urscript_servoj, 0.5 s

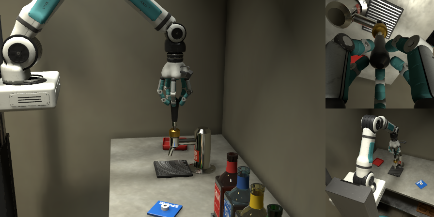R joints 4 28 103 0 49 -147, 589 -33 277, 0 0 -100, -80 60 0, 37, tips 0 -27 146, 25 -7 146, 16 21 146, -15 22 146, -25 -8 146. Torso joints 786. Camera 264 -1392 623, 19 95 -26, 98 -20 0
servoj([0.0645, 0.4857, 1.8064, 0.0018, 0.8482, -2.5638])
rq_move(195)
set_thumb([0.000, -0.027, 0.146])
set_index([0.025, -0.007, 0.146])
set_middle([0.016, 0.021, 0.146])
set_ring([-0.015, 0.022, 0.146])
set_little([-0.025, -0.008, 0.146])
set_torso([0.786])

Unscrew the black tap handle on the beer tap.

servoj([0.0656, 0.4848, 1.8082, 0.0043, 0.8466, -1.5190])
rq_move(189)
set_thumb([0.000, -0.028, 0.146])
set_index([0.027, -0.008, 0.146])
set_middle([0.017, 0.023, 0.146])
set_ring([-0.016, 0.023, 0.146])
set_little([-0.027, -0.009, 0.146])
